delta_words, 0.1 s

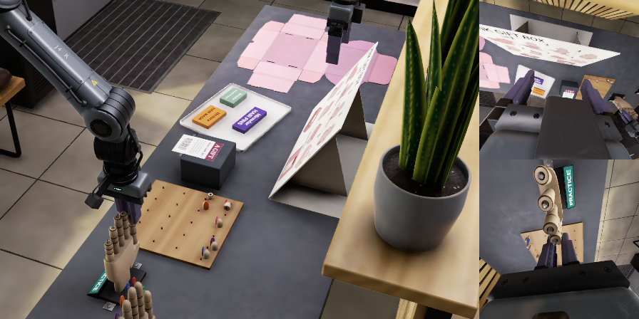R -200 1000 1034, 4 99 12, -94 0 34, 15. L 253 787 1385, 0 100 0, -35 0 -94, 94. Base. Camera 1163, 2 63 77, 100 -3 0

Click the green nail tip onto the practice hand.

R down 6 away 2 close 15 B500500500
